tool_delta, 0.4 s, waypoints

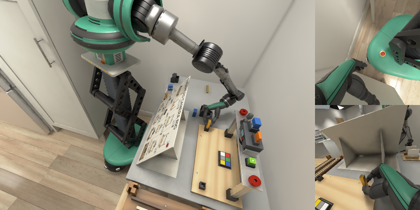R 292 616 466, -24 65 -72, -96 -4 28, 1, tips 16 36 124, 17 60 125, 7 45 62, -10 43 56, -22 42 51. L -384 968 971, -46 76 -46, -65 -64 -41, 96, tips 15 12 123, 21 -106 124, 4 -106 125, -13 -107 122, -28 -104 102. Base. Camera 1484, 2 72 70, 100 -3 0

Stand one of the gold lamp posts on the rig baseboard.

R497500503500500500499t500509498i501492497m500500500r500500500l501500500 L500500500t500500500i500500500m500500500 B500500500
